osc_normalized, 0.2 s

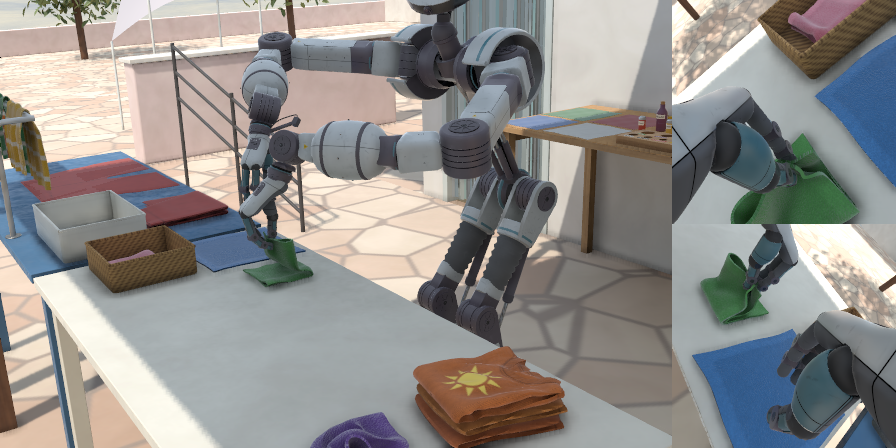R 688 -136 148, -6 -4 -100, 82 57 -8, 40, tips 21 28 153, 30 88 154, 6 88 154. L 792 99 91, -19 2 -98, -97 12 19, 0, tips 21 -46 155, 31 -65 155, 3 -60 154. Base. Camera 1637 1887 747, -48 -82 -30, -85 52 -5

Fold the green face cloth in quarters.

[0.000, 0.000, 0.000, 0.000, 0.000, 0.000, 0.32, 0.000, 0.000, 0.000, 0.000, 0.000, 0.000, 0.000, 0.000, 0.000, 0.094, 0.007, -0.091, 0.027, 0.175, -0.088, 1.00, 0.000, 0.000, 0.000, 0.000, 0.000, 0.000, 0.000, 0.000, 0.000, 0.000, 0.000, 0.000]
